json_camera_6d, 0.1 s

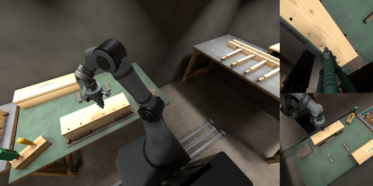R -266 91 768, 1 62 78, -49 -68 55, 8. Base. Camera 866, 0 -62 -78
{"arm": {"position": [-0.266, 0.091, 0.768], "rotation": [-0.873, 0.385, -0.298, -0.487, -0.681, 0.547], "gripper": 0.008}, "base": [0.000, 0.000, 0.000]}

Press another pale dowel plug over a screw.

{"arm": {"position": [-0.310, 0.113, 0.747], "rotation": [-0.873, 0.382, -0.303, -0.488, -0.682, 0.545], "gripper": 0.000}, "base": [0.000, 0.000, 0.000]}
